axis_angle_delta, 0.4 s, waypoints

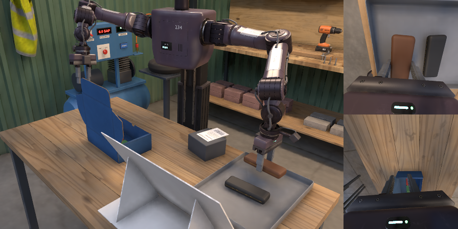R 476 -270 240, 20 10 -98, -94 29 -16, 35. L 448 574 64, 0 0 -100, 95 -30 0, 51. Base. Camera 1389 753 666, -78 -47 -41, -52 86 1

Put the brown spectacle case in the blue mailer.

right position: 0.0 0.0 0.0
left position: 0.5 -4.6 6.7; rotation: -0.87 -0.43 0.24 0.1; gripper: 4.6
base: 0.0 0.0 0.0
